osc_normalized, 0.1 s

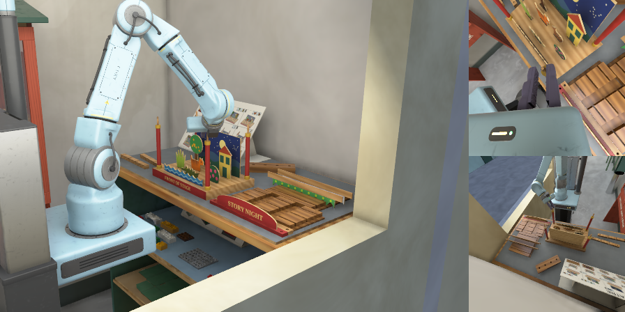R 481 31 235, 38 66 -65, 87 -50 0, 14. Camera -467 -1150 603, 64 71 -28, 75 -67 1

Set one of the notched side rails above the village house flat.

[0.001, 0.007, 0.096, 0.000, 0.000, 0.000, 0.61]
